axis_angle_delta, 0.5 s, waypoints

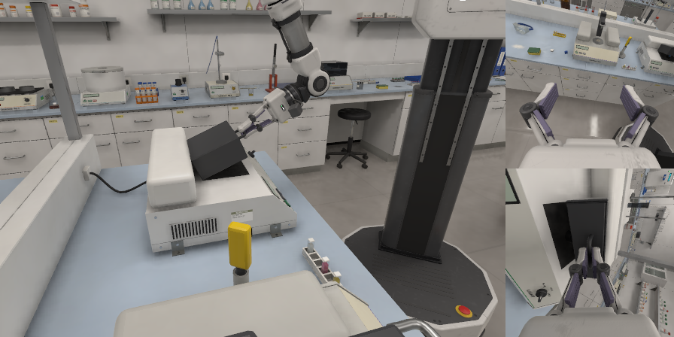R 408 -529 195, 52 -67 -53, 32 -42 85, 6. L 608 340 399, 57 -71 -40, -74 -66 12, 96. Camera 1080 -227 425, -84 -35 -42, -38 92 -1

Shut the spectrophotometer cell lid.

right position: -1.4 1.6 -4.5; rotation: -0.80 -0.60 0.02 3.4; gripper: 0.0
left position: 0.0 -0.1 0.0; rotation: 0.22 -0.80 -0.55 0.1
